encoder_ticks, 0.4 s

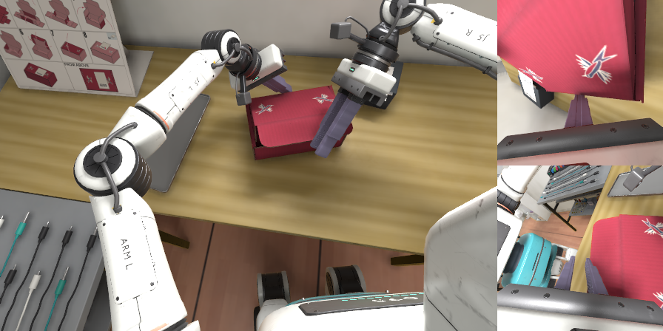R joints 97 21 -94 70 -36 91 -33, 415 5 160, -55 49 -68, 79 5 -61, 26. L joints 92 23 -98 60 -61 56 28, 640 36 66, 18 -56 -81, 6 83 -56, 0. Torso joints 270. Base. Camera 185 134 643, 39 4 -92, -8 -99 -8
3146,2287,984,2841,1634,3078,1671,26,3092,2310,933,2735,1355,2686,2372,0,270,0,0,2048

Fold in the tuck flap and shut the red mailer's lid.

3194,2266,926,2892,1518,3001,1636,28,3093,2311,933,2742,1358,2689,2376,0,270,0,0,2048
